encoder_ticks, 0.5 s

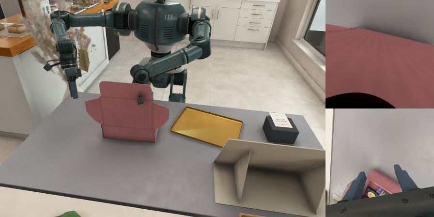R joints 95 60 -102 96 -91 60 -93, 546 -293 186, 33 19 -92, -71 -59 -38, 63. L joints 87 6 -103 63 -86 77 -120, 535 5 109, 0 0 -100, 5 -100 0, 62. Torso joints 410. Base. Camera 1355 222 720, -82 -12 -56, -16 99 3
3130,2730,891,3136,1015,2732,991,63,3040,2111,871,2762,1069,2918,681,62,410,0,0,2048

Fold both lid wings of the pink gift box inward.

3121,2707,901,3112,984,2689,1100,67,3105,2289,860,3020,1036,2828,965,65,409,0,0,2048
